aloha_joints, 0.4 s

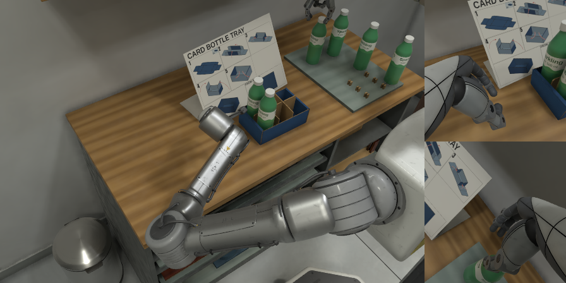R joints 81 67 -83 69 107 -45 -10, 797 -432 257, 0 1 -100, 90 43 0, 47, tips 13 19 134, 26 82 136, 6 82 135, -11 43 71. L joints 35 54 -49 123 34 -60 78, 609 145 141, -1 -42 -91, -100 3 0, 6, tips 17 -35 122, 18 -67 123, 7 -47 80, -11 -43 71. Torso joints 813. Base. Camera -117 688 1115, 54 -37 -75, -56 -83 1
[0.610, 0.935, -0.863, 2.142, 0.598, -1.046, 1.365, 0.06, 0.017, -0.035, 0.122, 0.018, -0.067, 0.123, 0.007, -0.047, 0.080, -0.011, -0.043, 0.071, 1.405, 1.166, -1.441, 1.209, 1.875, -0.793, -0.182, 0.45, 0.013, 0.019, 0.134, 0.026, 0.082, 0.136, 0.006, 0.082, 0.135, -0.011, 0.043, 0.071, 0.813, 0.000, 0.000, 0.000]

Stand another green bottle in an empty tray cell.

[0.609, 0.936, -0.863, 2.145, 0.597, -1.046, 1.365, 0.06, 0.017, -0.035, 0.122, 0.018, -0.067, 0.123, 0.007, -0.047, 0.080, -0.011, -0.043, 0.071, 1.376, 1.054, -1.342, 0.867, 1.940, -0.911, -0.411, 0.46, 0.013, 0.020, 0.134, 0.026, 0.082, 0.135, 0.006, 0.082, 0.135, -0.010, 0.044, 0.071, 0.813, 0.000, 0.000, 0.000]
